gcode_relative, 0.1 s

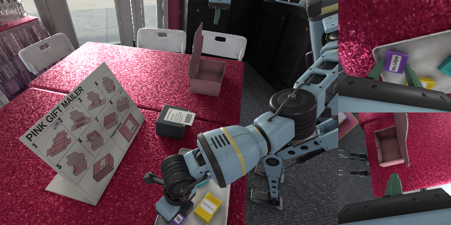R 563 -203 256, -5 49 -87, 99 11 0, 0. L 398 763 23, 0 1 -100, -32 -95 -1, 55. Base. Camera 299 1027 669, 31 -69 -66, -91 -41 -1

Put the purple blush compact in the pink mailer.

T2 G91 G1 X0.6 Y-0.2 Z13.5 A0.0 B0.0 C0.0 S46.6
